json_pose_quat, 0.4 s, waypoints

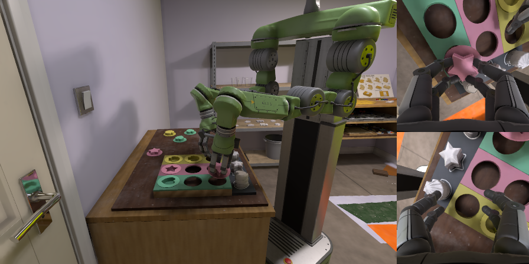R 474 -85 93, -10 29 -95, 99 -2 -11, 80, tips 18 -48 147, 18 48 147, -18 48 147, -18 -48 147. L 564 59 103, -9 -24 -97, -81 -54 21, 32, tips 18 24 147, 18 -24 147, -18 -13 144, -18 13 144. Base. Camera 965 554 456, -50 -80 -33, -84 54 -3
{"right": {"position": [0.474, -0.085, 0.093], "rotation": [0.144, -0.711, -0.686, -0.065], "gripper": 0.080, "thumb": [0.018, -0.048, 0.147], "index": [0.018, 0.048, 0.147], "middle": [-0.018, 0.048, 0.147], "ring": [-0.018, -0.048, 0.147]}, "left": {"position": [0.564, 0.059, 0.103], "rotation": [0.129, 0.878, -0.461, 0.017], "gripper": 0.032, "thumb": [0.018, 0.024, 0.147], "index": [0.018, -0.024, 0.147], "middle": [-0.018, -0.013, 0.144], "ring": [-0.018, 0.013, 0.144]}, "base": [0.000, 0.000, 0.000]}

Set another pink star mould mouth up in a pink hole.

{"right": {"position": [0.509, -0.066, 0.099], "rotation": [0.292, -0.606, -0.707, -0.220], "gripper": 0.082, "thumb": [0.018, -0.049, 0.147], "index": [0.018, 0.049, 0.147], "middle": [-0.018, 0.049, 0.147], "ring": [-0.018, -0.049, 0.146]}, "left": {"position": [0.565, 0.046, 0.107], "rotation": [0.336, 0.862, -0.375, 0.061], "gripper": 0.018, "thumb": [0.018, 0.013, 0.143], "index": [0.017, -0.008, 0.142], "middle": [-0.019, -0.010, 0.143], "ring": [-0.019, 0.009, 0.142]}, "base": [0.000, 0.000, 0.001]}
